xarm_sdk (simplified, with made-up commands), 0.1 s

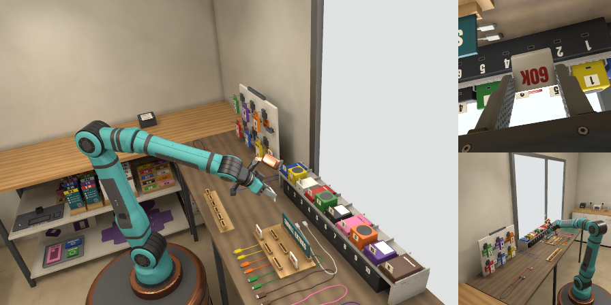R 583 -264 950, 70 -3 -71, 4 100 -1, 45. Camera 97 -1264 1759, 28 83 -48, 92 -37 -11
arm.set_servo_cartesian([583.3, -264.2, 950.2, -179.5, 44.7, 178.0])
arm.set_gripper_position(349)

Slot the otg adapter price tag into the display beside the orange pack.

arm.set_servo_cartesian([619.3, -192.0, 981.9, -179.8, 45.2, 178.1])
arm.set_gripper_position(304)
